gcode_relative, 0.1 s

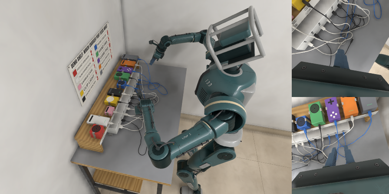R 490 -375 237, 47 -1 -88, -1 -100 0, 24. L 449 57 154, 19 -44 -87, -92 -39 0, 0. Base. Camera 250 794 1060, 17 -69 -71, -97 -23 -1

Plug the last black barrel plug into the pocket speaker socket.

T2 G91 G1 X-6.6 Y-20.9 Z-13.6 A-0.6 B0.0 C-3.2 S0.0
